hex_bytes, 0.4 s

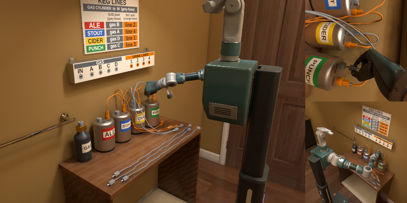R -26 487 1598, -24 62 75, -96 -5 -27, 5, tips 15 32 124, 17 60 125, 7 45 63, -10 43 56, -22 42 51. Base. Camera 727, 0 32 95, 100 -1 0

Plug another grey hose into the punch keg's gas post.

8197FA8227FB7FB806FFF800800800800800800800800800800800800800800800800800800
